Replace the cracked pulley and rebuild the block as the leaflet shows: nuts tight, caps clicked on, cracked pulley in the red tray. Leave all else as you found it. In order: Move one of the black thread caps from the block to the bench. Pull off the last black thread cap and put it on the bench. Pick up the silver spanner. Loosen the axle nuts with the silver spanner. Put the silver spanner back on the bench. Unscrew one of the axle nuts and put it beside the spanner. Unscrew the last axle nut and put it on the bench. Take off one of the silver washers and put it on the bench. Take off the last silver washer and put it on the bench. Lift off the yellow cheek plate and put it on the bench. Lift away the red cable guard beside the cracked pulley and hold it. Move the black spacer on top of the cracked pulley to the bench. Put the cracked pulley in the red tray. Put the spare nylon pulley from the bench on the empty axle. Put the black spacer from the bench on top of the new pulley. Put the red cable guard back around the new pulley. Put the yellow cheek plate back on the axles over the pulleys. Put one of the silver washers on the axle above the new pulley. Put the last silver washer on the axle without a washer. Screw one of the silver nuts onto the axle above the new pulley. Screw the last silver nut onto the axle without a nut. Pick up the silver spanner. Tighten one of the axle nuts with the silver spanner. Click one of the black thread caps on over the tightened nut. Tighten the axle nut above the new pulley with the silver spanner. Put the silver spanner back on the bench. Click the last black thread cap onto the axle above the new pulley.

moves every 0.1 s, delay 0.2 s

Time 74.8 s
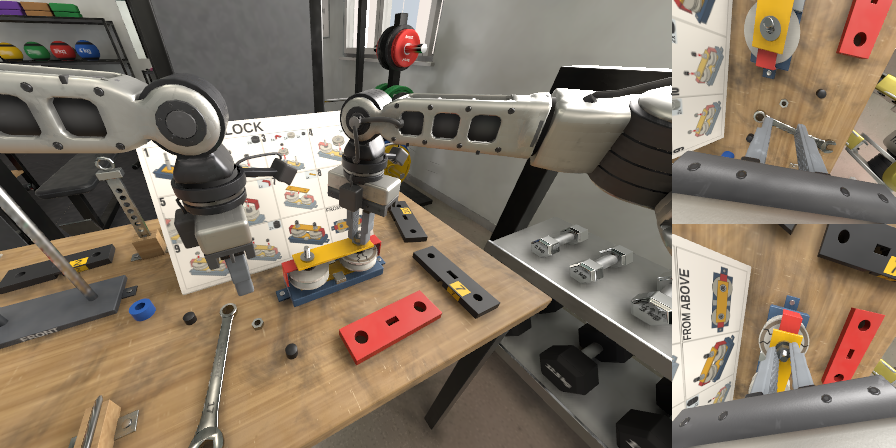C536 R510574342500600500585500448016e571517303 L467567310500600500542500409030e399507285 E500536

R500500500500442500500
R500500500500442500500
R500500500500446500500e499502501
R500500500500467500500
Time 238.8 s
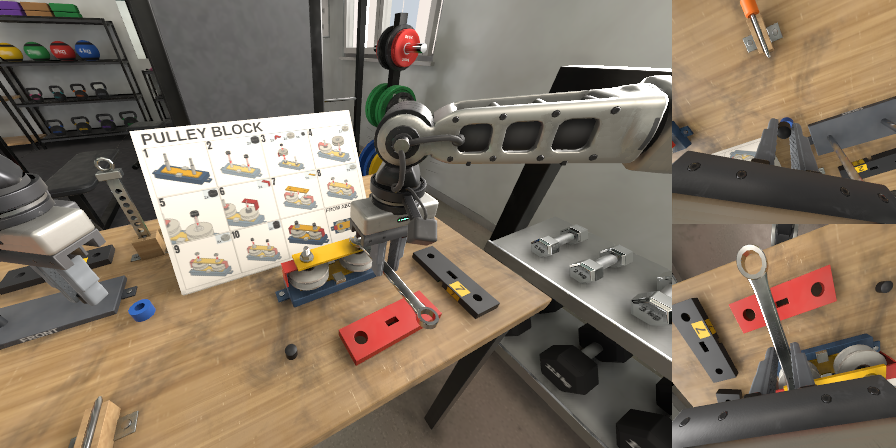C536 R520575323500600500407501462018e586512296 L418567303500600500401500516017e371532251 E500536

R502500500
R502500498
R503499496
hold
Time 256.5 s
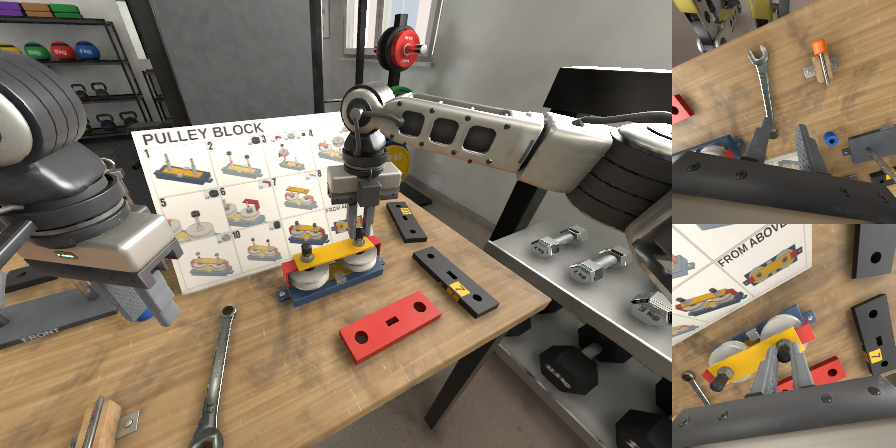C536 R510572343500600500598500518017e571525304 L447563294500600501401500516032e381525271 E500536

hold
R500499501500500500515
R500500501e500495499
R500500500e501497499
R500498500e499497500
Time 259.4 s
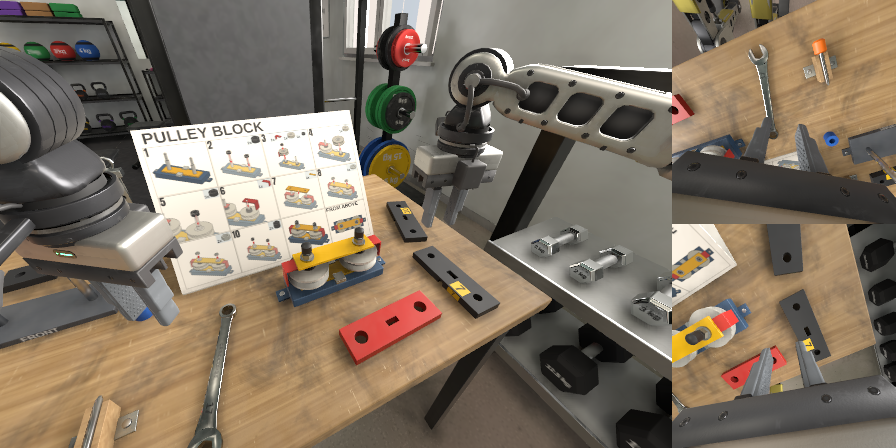C536 R544563339500600500598500518032e597522292 L447562293500600500401500516032e381525271 E500536

hold
hold
hold
hold
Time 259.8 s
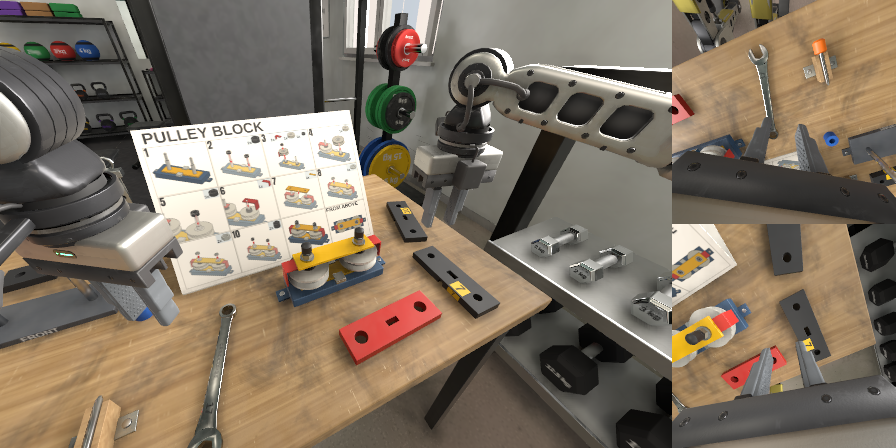C536 R544563339500600500598500518032e597522292 L447562293500600500401500516032e381525271 E500536

done
